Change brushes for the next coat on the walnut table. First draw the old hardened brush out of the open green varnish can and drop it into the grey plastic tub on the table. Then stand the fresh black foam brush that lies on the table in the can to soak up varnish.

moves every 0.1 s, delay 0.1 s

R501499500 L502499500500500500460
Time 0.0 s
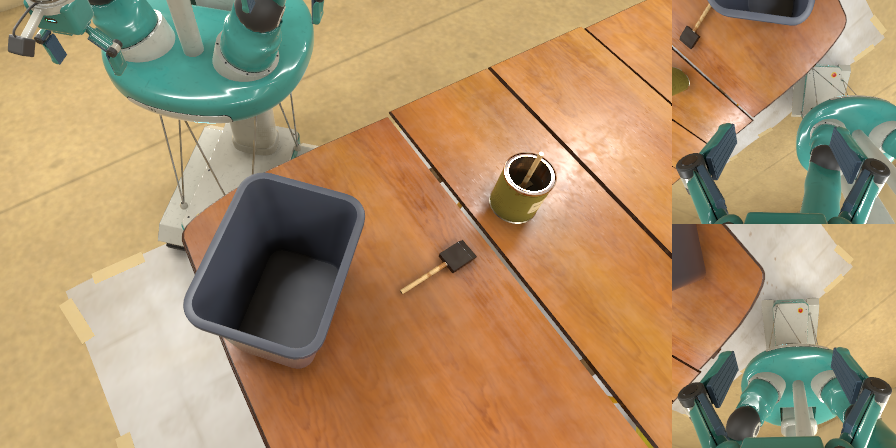C561 R399659407500600500403500524096e370625467 L479639413500600500403500524096e485616475

L511502498499499500460
L527506494499498500460
L541510490497496500460
L549512488495494499461
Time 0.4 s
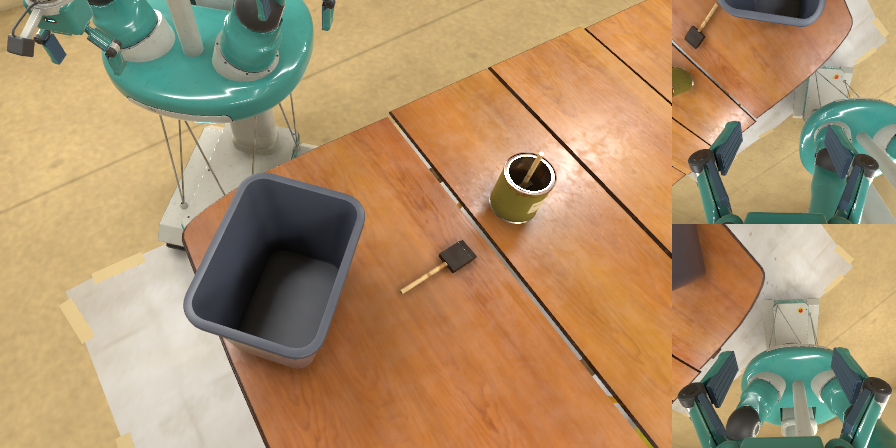C561 R399659407501600500403501524096e370625467 L486641411500600499402500522081e485617475

L552514489493492499500
L554514490492491498500
L555515490491490498500
L554517491491490498500
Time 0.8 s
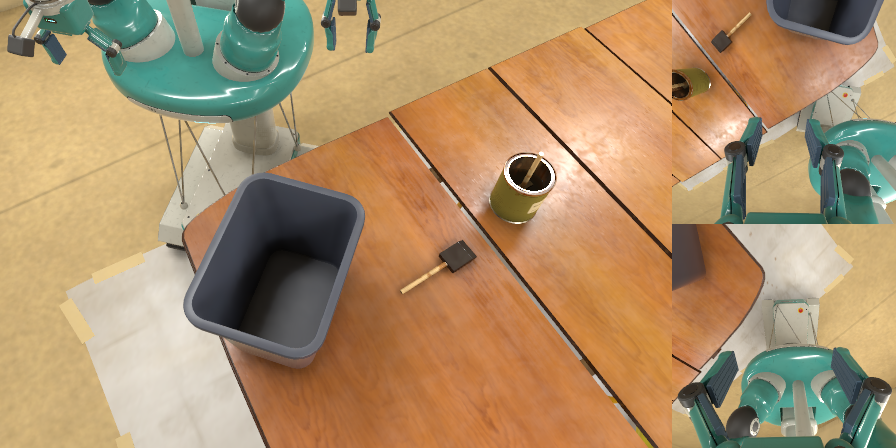C561 R399659407501600500403501524096e370625467 L508647407502599489401503510047e487617476

L553519493492490498500
L553519494492490498500
L553520496492490498500
L553522497492490498500
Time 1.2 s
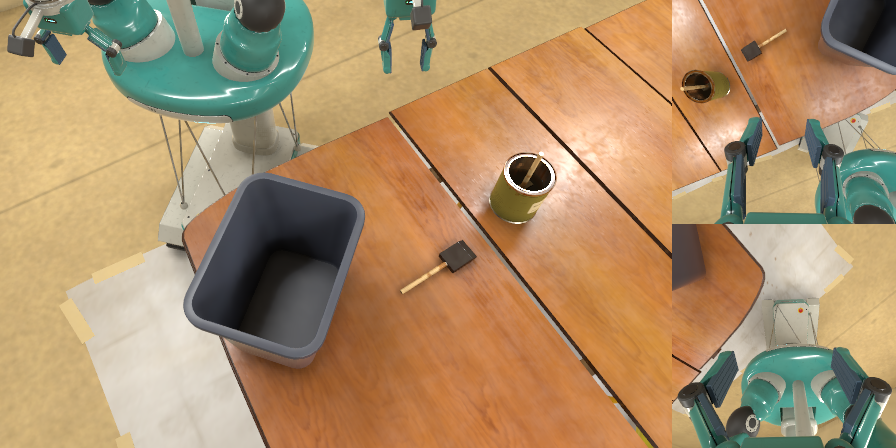C561 R399659407501600500403501524096e370625467 L530656404506597478400505495048e490618475

L552523499492490498500
L551525502492490498500
L550527505492490498500
L549528508492490498500
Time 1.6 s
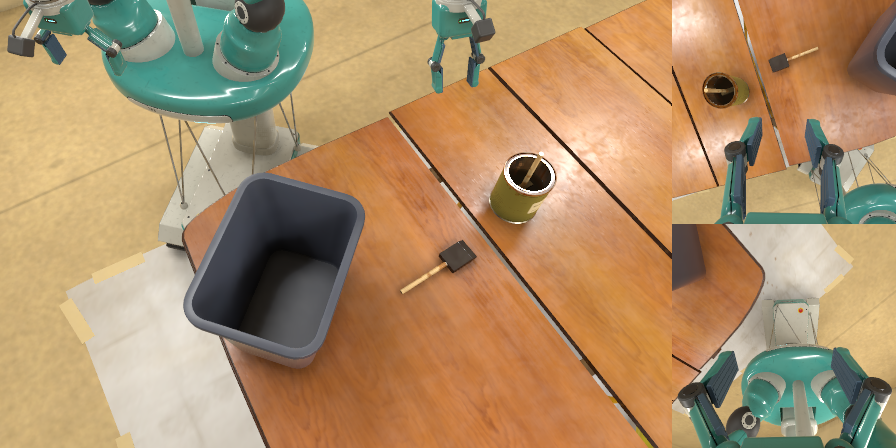C561 R399659407501600500403501524096e370625467 L549665404511595470402505482047e494621472

L547530510491490498500
L546532512491490498500
L544533512492490498500
L544534512492490498500
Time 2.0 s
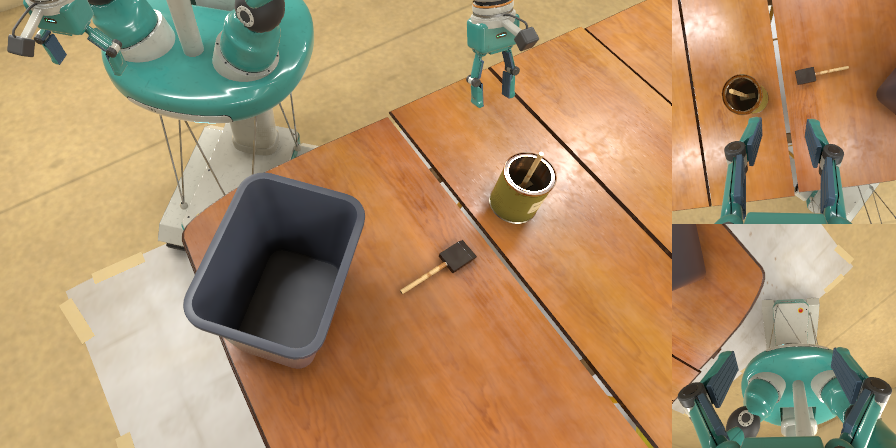C561 R399659407501600500403501524096e370625467 L571679409519589459406504466048e500624472

L543535510492490498500
L542537508492490499500
L538537505494492499500
L533535501495494499500
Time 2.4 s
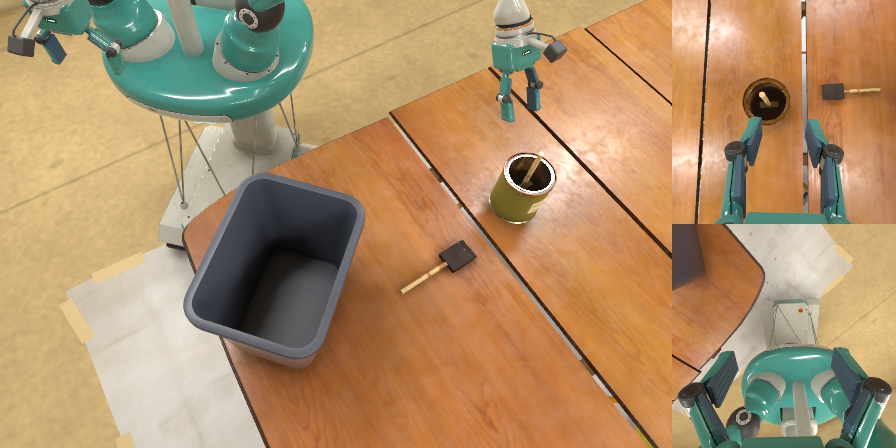C561 R399659407501600500403501524096e370625467 L589694413526584453412501453048e509630470

L525530497497496499500
L517526494
L510517494
L504508497
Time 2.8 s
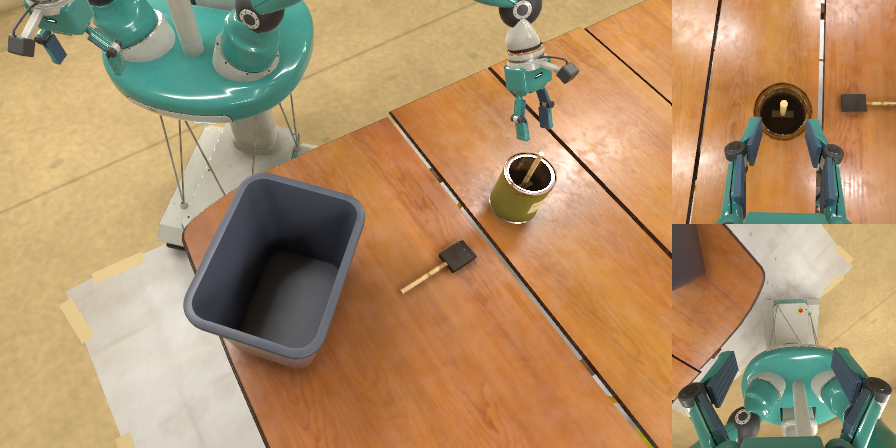C561 R399659407501600500403501524096e370625467 L598707411529582451414500449047e517639468

L501501499
hold
hold
hold
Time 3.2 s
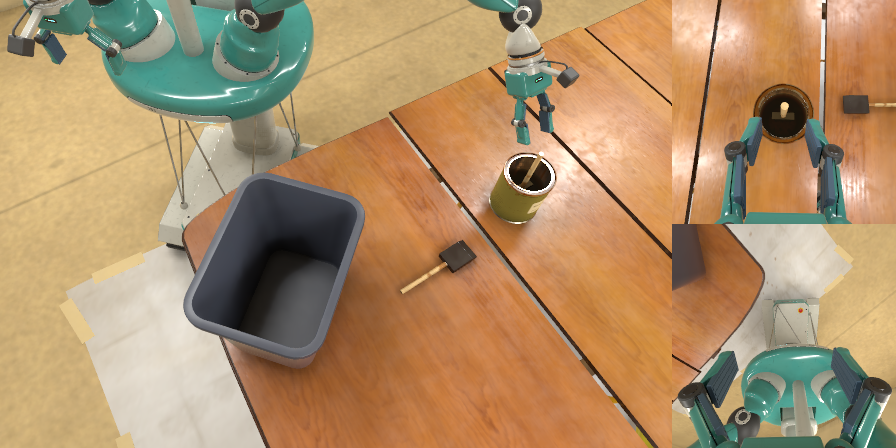C561 R399659407501600500403501524096e370625467 L598708411529582451414500449047e518640467

L502500500
hold
L502500500
hold
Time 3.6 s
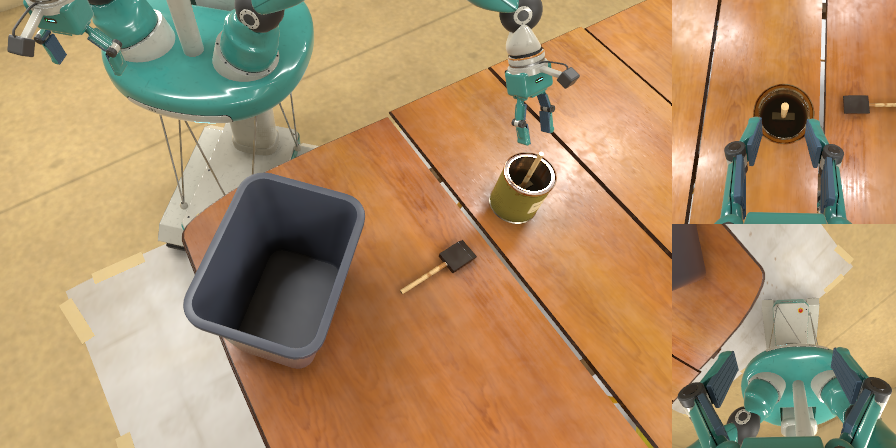C561 R399659407501600500403500524096e370625467 L598708411529582451414500449047e519640467

hold
L504509495
L507519490
L508524487
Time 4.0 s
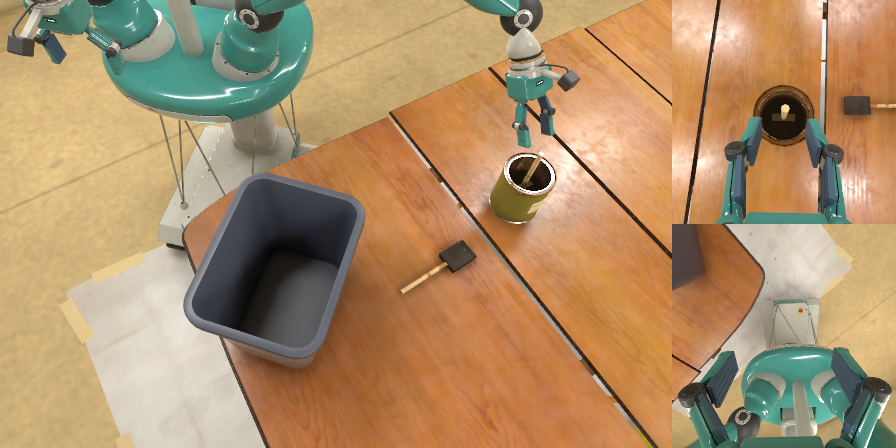C561 R399659407501600500403501524096e370625467 L599710410529582451414500449047e519641466

L508521488499499500481
L506517490
L505514493
L505510494
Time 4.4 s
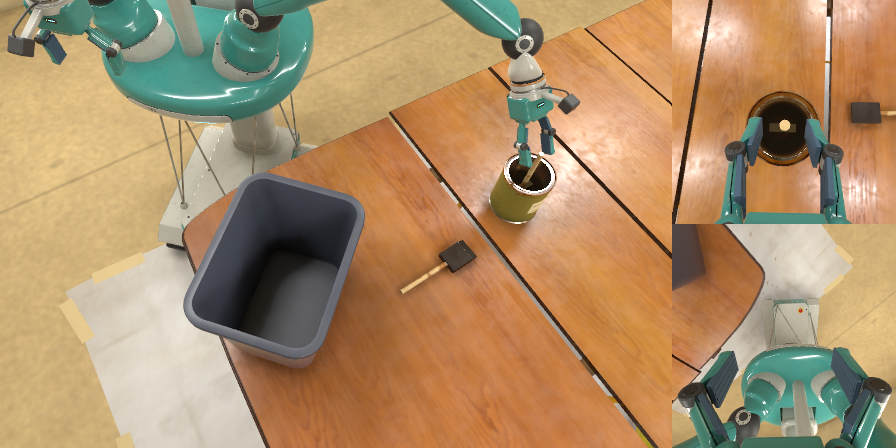C561 R399659407501600500403501524096e370625467 L602719405530582451414500448044e523648463

L504507496
L502504498
hold
hold
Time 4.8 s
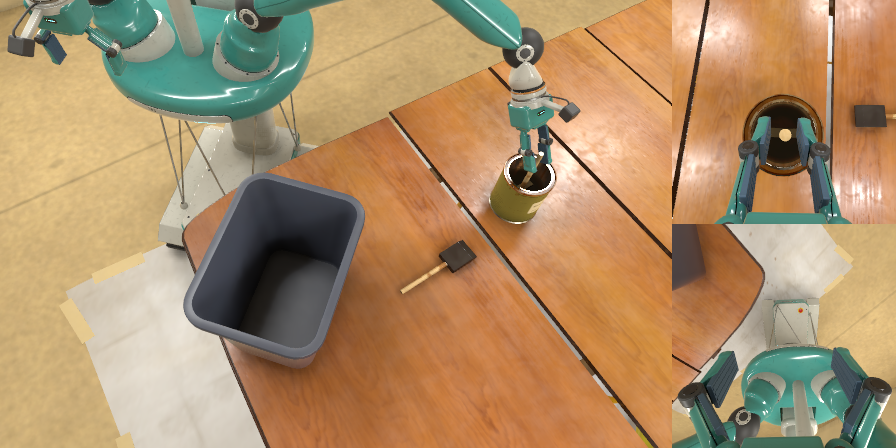C561 R399659407501600500403501524096e370625467 L602722403530582451415500448028e525651462

L502499500500500500471
hold
hold
hold
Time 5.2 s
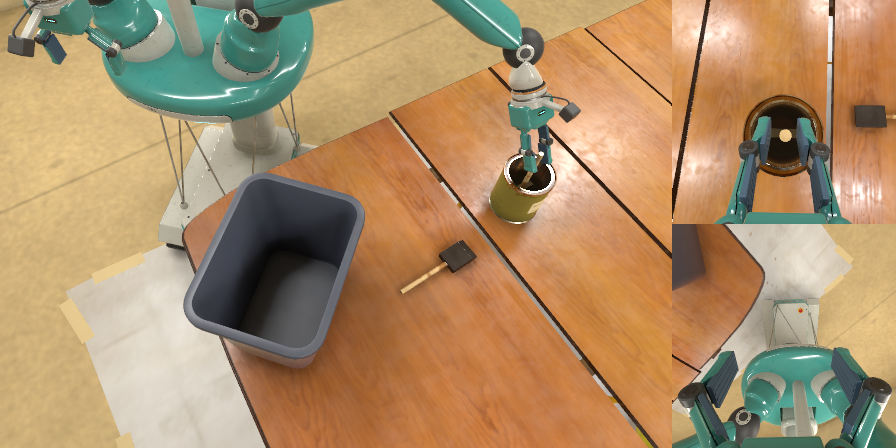C561 R399659407501600500403500524096e370625467 L603722403530582451415500448025e525651462

hold
hold
hold
hold
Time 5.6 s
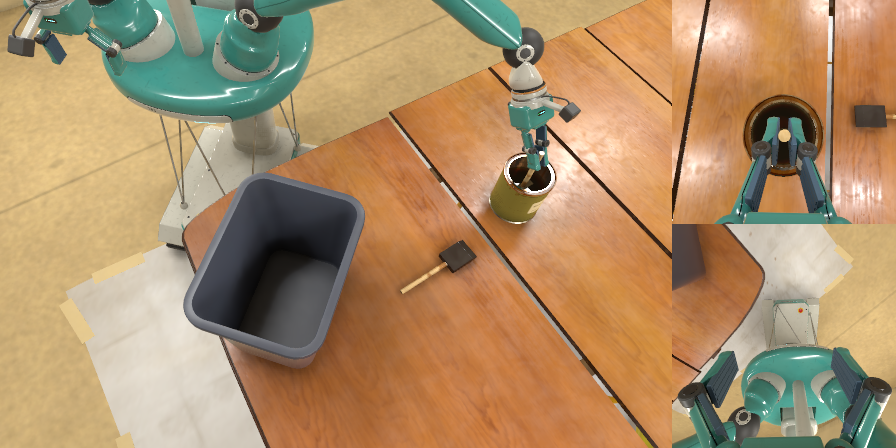C561 R399659407501600500403500524096e370625467 L603722403530582451415500448009e525651462

hold
hold
L501487500
L501472501
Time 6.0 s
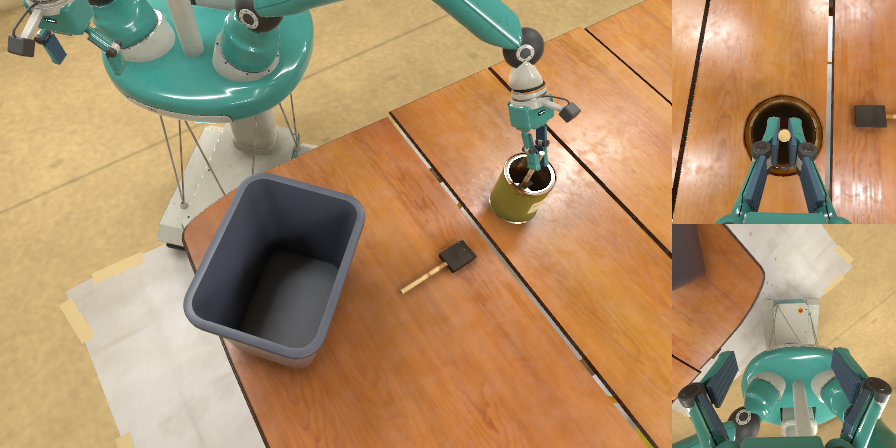C561 R399659407501600500403500524096e370625467 L603721403530582451415500448009e525651462

L500459501
L500453500
L501450499
L502451499
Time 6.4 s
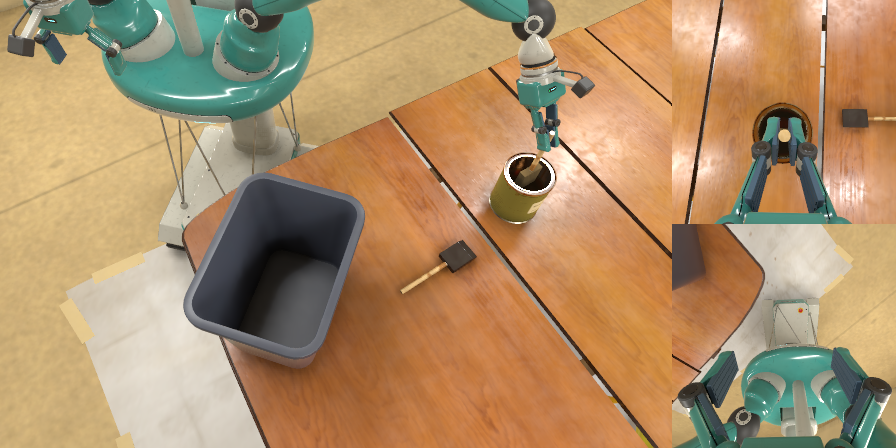C561 R399659407500600500403500524096e370625467 L602703404530582451415500448009e522646463

L502458500
L501466500
L501481499
hold
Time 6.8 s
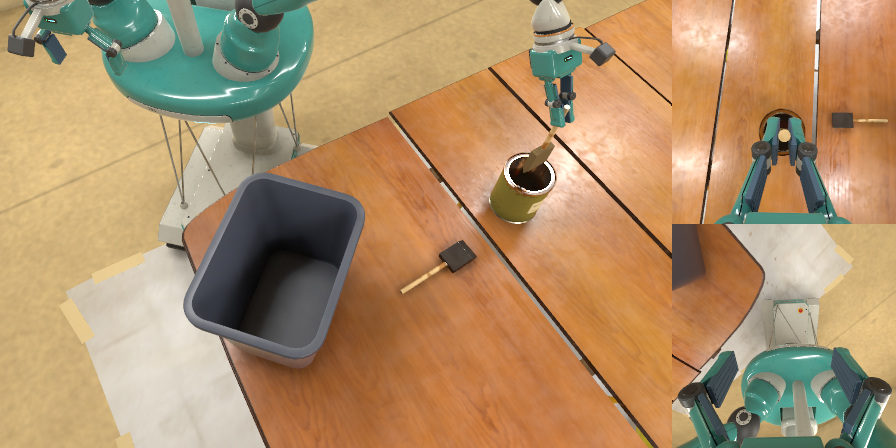C561 R399659407501600500403500524096e370625467 L602687404530582451415500448009e521645463

L502500500
hold
hold
hold
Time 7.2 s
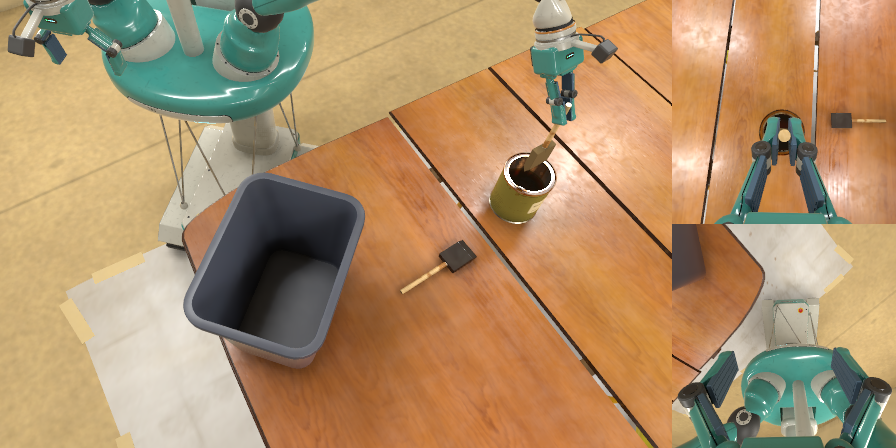C561 R399659407501600500403500524096e370625467 L602686404530582451415500448009e521645463

L492489495500501500500
L480477489
L468471484501503500500
L461472481501506500500
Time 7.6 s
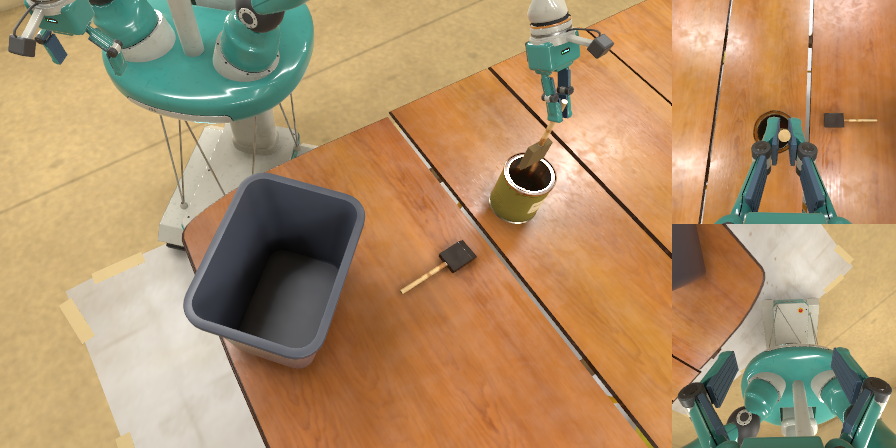C561 R399659407500600500403500524096e370625467 L596680400529582450414500449009e518642463

L458474479500508500500
L457475478500510501500
L457476479500511501500
L457477478500510501500
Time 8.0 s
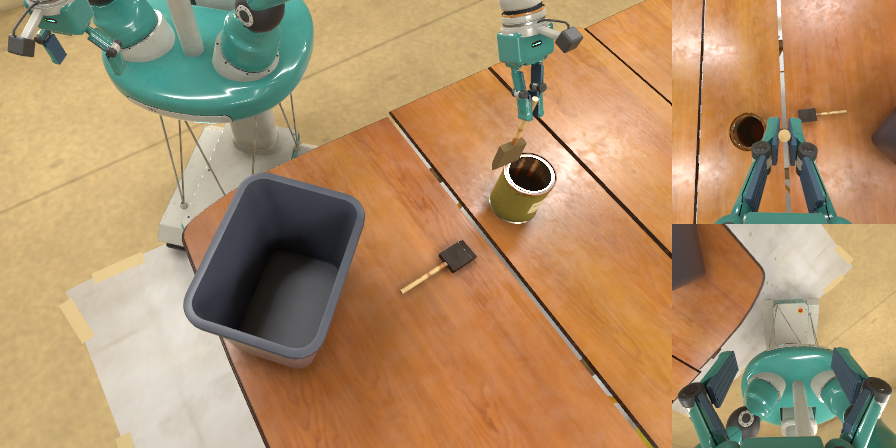C561 R399659407500600500403500524096e370625467 L578669391523582448408501460009e508632463

L456478478500510501500
L455478478499510501500
L455480478499511500500
L455481477500511500500
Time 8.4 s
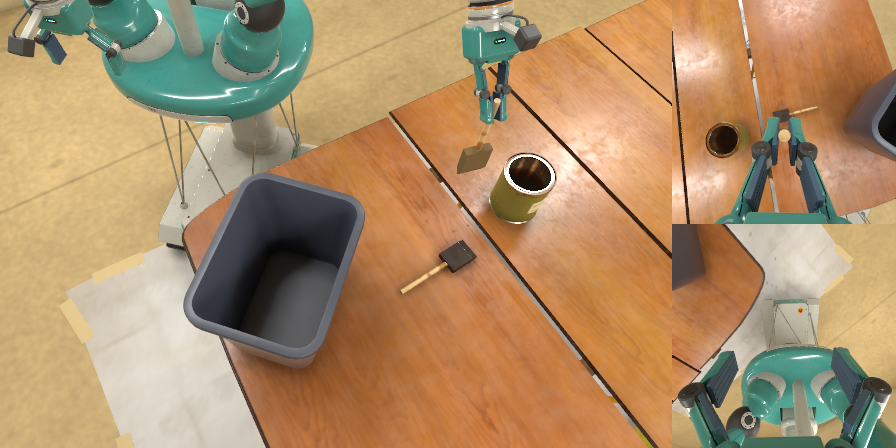C561 R399659407500600500403500524096e370625467 L558660382515582445403500474009e501627464

L454483477500510501500
L454485477500510501500
L454487477500511500500
L453488477500510501500
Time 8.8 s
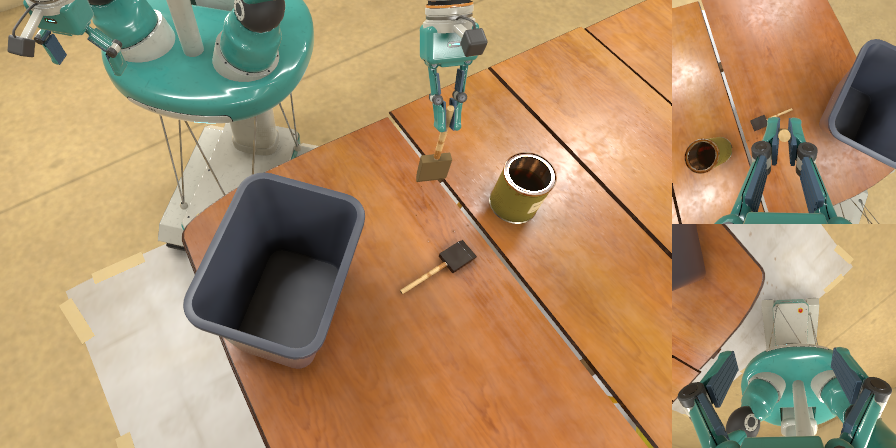C561 R399659407500600500403500524096e370625467 L538653372507582443401501489009e496625462

L453490476500510501500
L453491476500510501500
L452493476499511500500
L452496477499511500500
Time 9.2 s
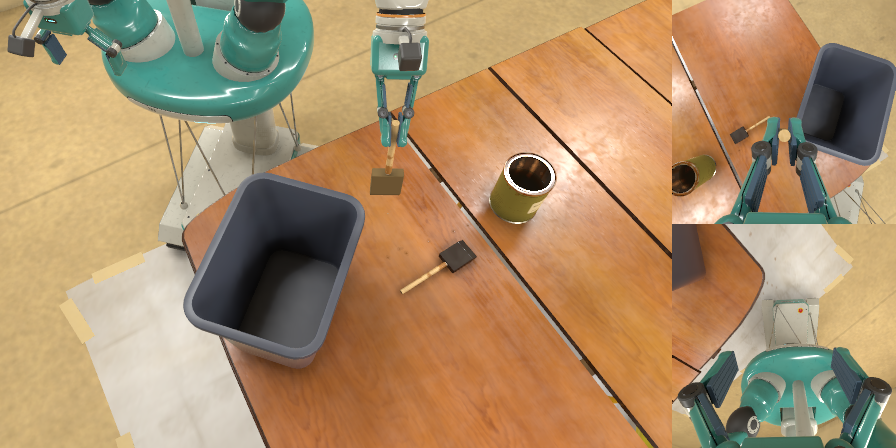C561 R399659407500600500403500524096e370625467 L517649362498582443400500504009e492625457

L452500477500510501500
L453504477500510501500
L455513477499510501500
L458522479499510500500
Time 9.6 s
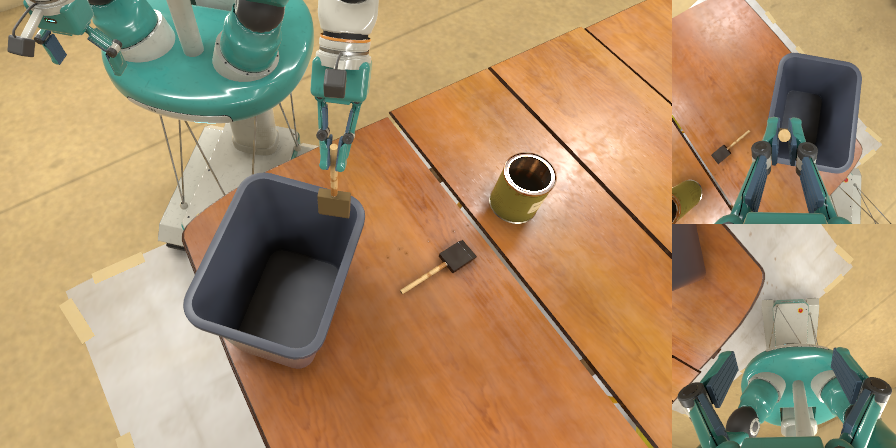C561 R399659407500600500403500524096e370625467 L496650351490582444402500519009e488626451

L464531482500510500500
L470539485500510501500
L476545488500510501500
L482549492500510501500
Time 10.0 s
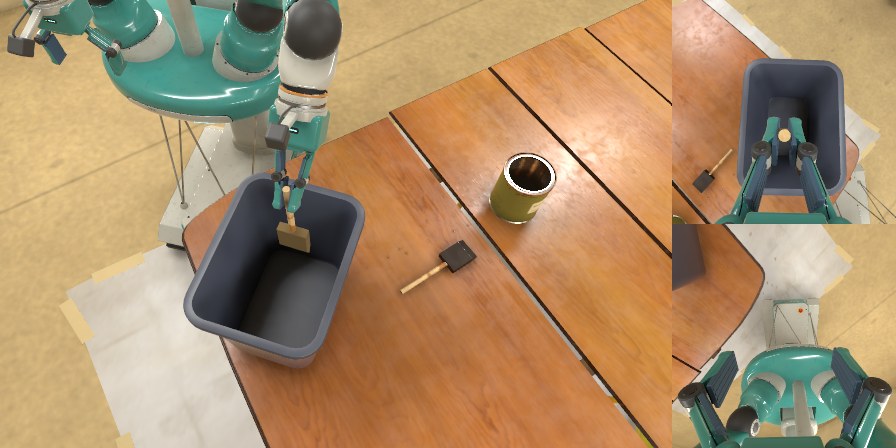C561 R399659407501600500403500524096e370625467 L480665344481582446406500533009e485627446

L488551495499510500500
L492551496499509500500
L496547498500507500500
L498541499
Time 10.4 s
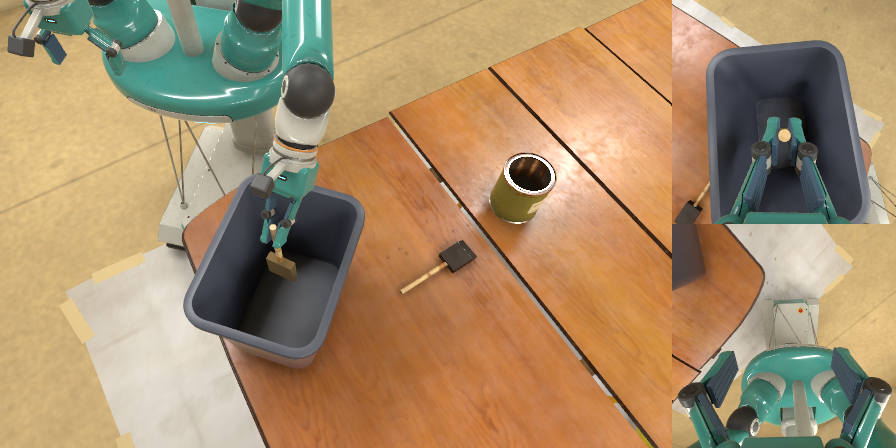C561 R399659407501600500403501524096e370625467 L475687341474582449411500546009e486630443

L500534500500502500500
L501526501
L501514501
hold
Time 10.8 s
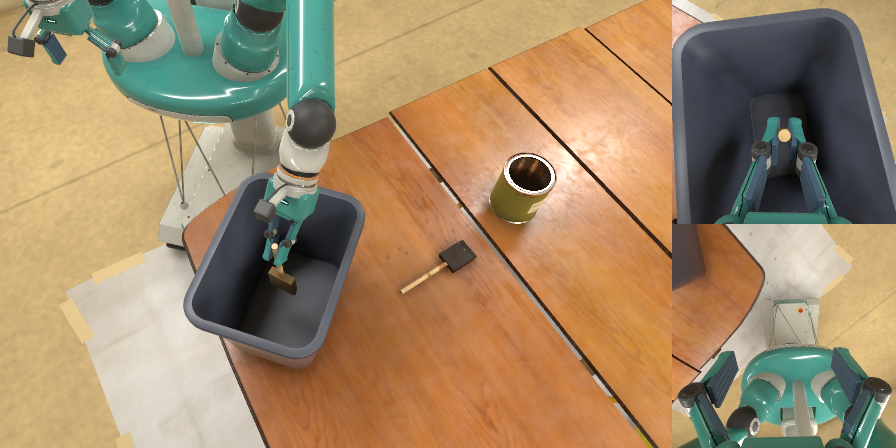C561 R399659407501600500403501524096e370625467 L474701341472582450413500549009e487633439

hold
hold
hold
hold
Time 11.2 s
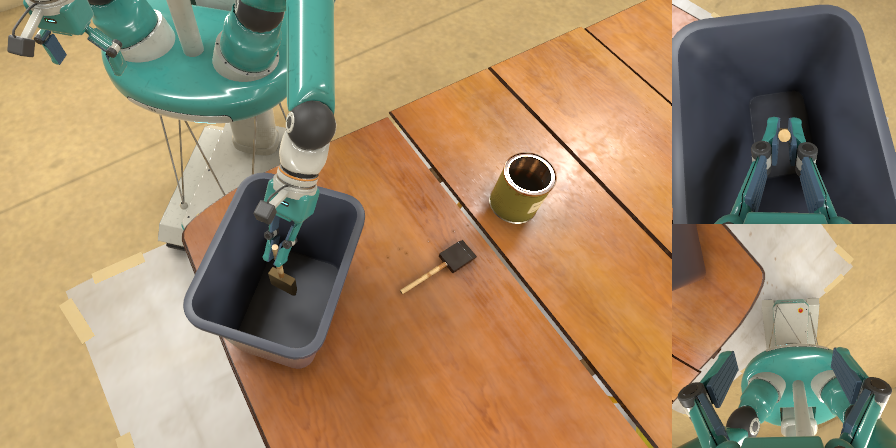C561 R399659407501600500403500524096e370625467 L474701341472582450413500549009e487633439

L502498500
hold
hold
hold
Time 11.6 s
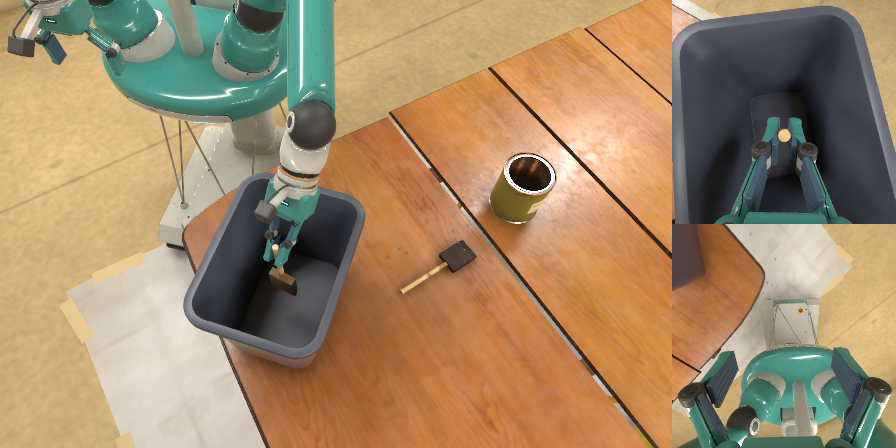C561 R399659407501600500403500524096e370625467 L474701341472582450413500549009e487633439

L501499501500500500520
hold
hold
L501499500
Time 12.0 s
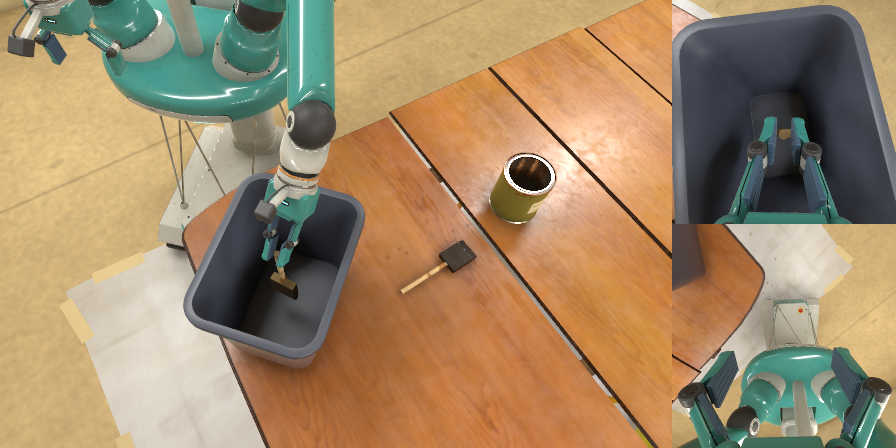C561 R399659407501600500403500524096e370625467 L474701341473582450413500549021e487633439

hold
hold
hold
hold
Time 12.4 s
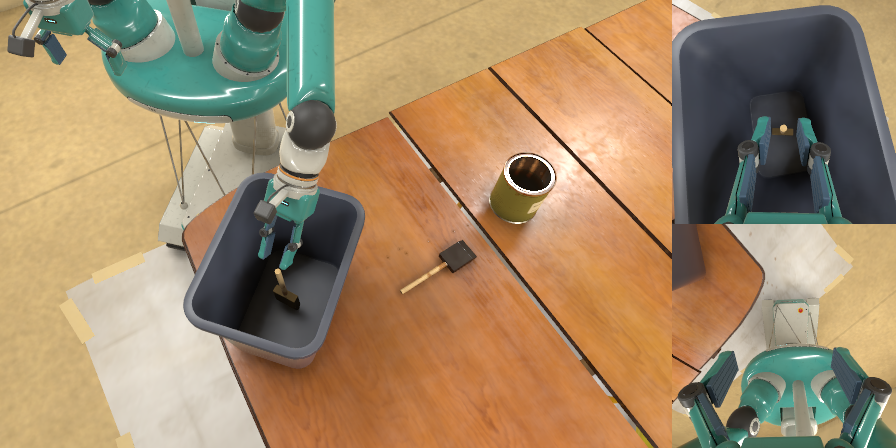C561 R399659407501600500403500524096e370625467 L474701341473582450413500549029e487633439

hold
hold
hold
hold
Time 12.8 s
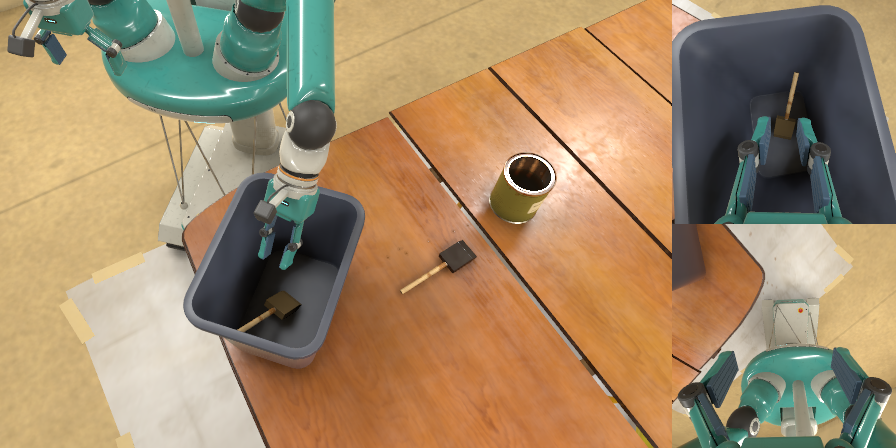C561 R399659407501600500403500524096e370625467 L474701341473582450413500549029e487633439

hold
hold
hold
hold
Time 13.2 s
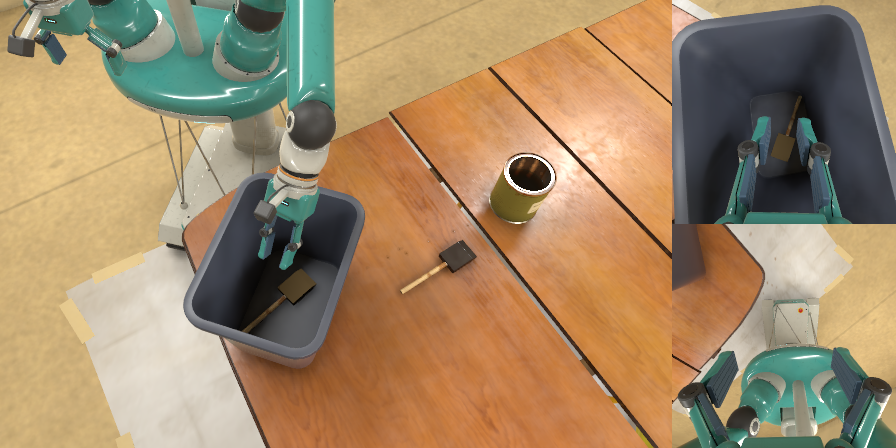C561 R399659407501600500403500524096e370625467 L474701341473582450413500549029e487633439

hold
L507484502500500500519
L515470504501501500500
L530469509502503498500
